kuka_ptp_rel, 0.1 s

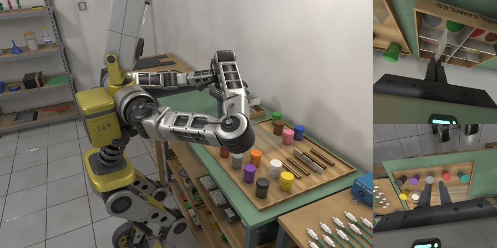R joints 107 65 -76 124 -67 109 -116, 320 -250 237, 0 0 -100, 0 100 0, 21. L joints 73 4 -62 53 -138 69 -148, 682 25 88, 57 -12 -81, 20 98 0, 2. Torso joints 341. Base. Camera -177 -917 705, 40 76 -51, 87 -49 -5

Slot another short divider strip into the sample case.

L: GRIP(0.1)
